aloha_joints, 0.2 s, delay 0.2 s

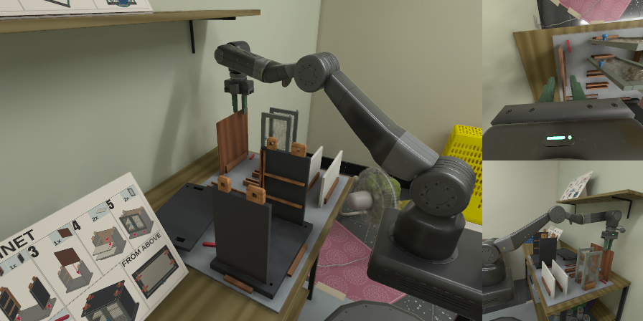R joints 11 65 14 0 101 -101, 765 -205 238, -2 0 -100, -100 0 2, 30. Torso joints 439. Base. Camera 179 752 614, 46 -75 -48, -86 -51 -2
[0.191, 1.135, 0.250, -0.007, 1.771, -1.759, 0.27, 0.439, 0.000, 0.000, 0.000]

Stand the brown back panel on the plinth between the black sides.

[0.192, 1.132, 0.334, -0.007, 1.689, -1.758, 0.27, 0.439, 0.000, 0.000, 0.000]
